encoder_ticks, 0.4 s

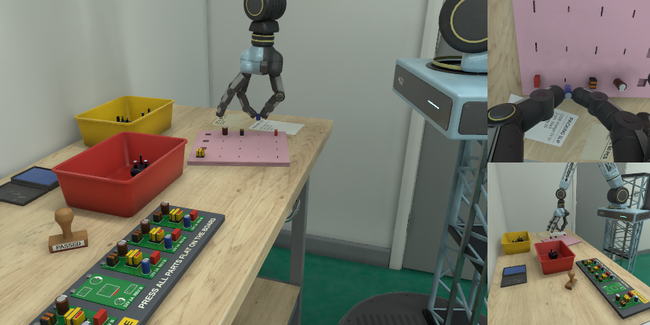R joints 24 28 -6 131 12 20 -40, 497 -230 85, 5 0 -100, 100 -1 5, 8, tips 0 -18 176, 30 103 172, 0 14 178, -30 104 172. Torso joints 563. Camera 507 962 431, 2 -92 -39, -100 -2 0
2316,2365,1983,3533,2190,2272,1597,8,0,-18,176,30,103,172,0,14,178,-30,104,172,563

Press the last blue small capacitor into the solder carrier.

2191,2316,1952,3550,2181,2302,1721,0,0,-13,174,30,100,173,0,7,175,-30,101,174,562
